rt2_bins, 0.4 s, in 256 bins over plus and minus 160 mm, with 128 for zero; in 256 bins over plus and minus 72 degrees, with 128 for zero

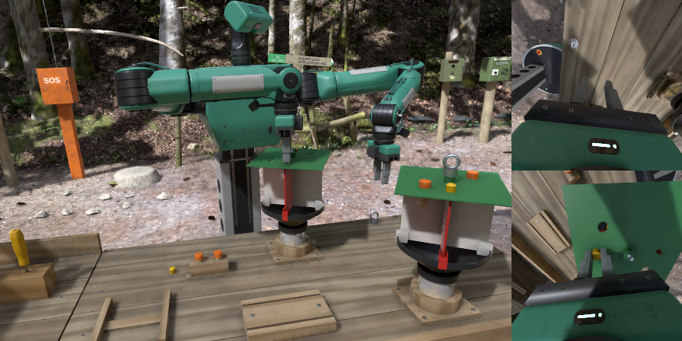R 482 -2 1114, 1 0 -100, -89 46 -1, 16. L 439 348 986, 0 0 -100, 100 -5 0, 32. Base. Camera 1353 -361 1368, -91 28 -29, 30 95 -4

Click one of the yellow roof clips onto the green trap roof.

0 129 128 140 128 128 128 255 128 128 128 128 128 128 182 128 128 128
